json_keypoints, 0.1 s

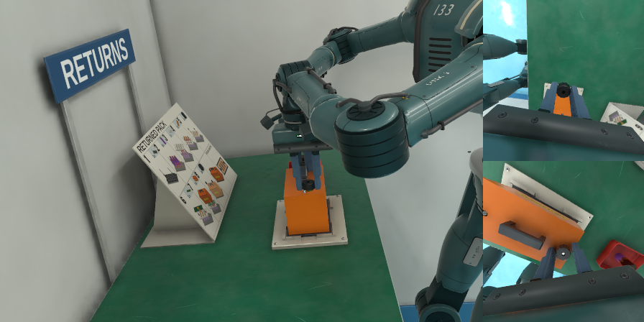R 413 -161 127, 1 -1 -100, 65 -76 1, 33. L 397 119 196, 0 -1 -100, 100 -8 0, 25. Base. Camera 366 1053 593, 16 -93 -34, -98 -11 -15
{"right": {"points": [412.2, -160.4, 247.1, 396.1, -141.2, 126.8, 430.2, -181.4, 127.3]}, "left": {"points": [396.9, 120.1, 315.8, 419.4, 117.6, 195.8, 375.0, 121.2, 195.7]}, "base": [0.0, 0.0, 0.000]}

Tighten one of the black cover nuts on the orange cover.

{"right": {"points": [412.7, -160.0, 247.1, 395.8, -141.5, 126.8, 430.7, -181.0, 127.3]}, "left": {"points": [396.9, 120.2, 315.8, 414.5, 118.0, 195.8, 379.9, 120.8, 195.7]}}
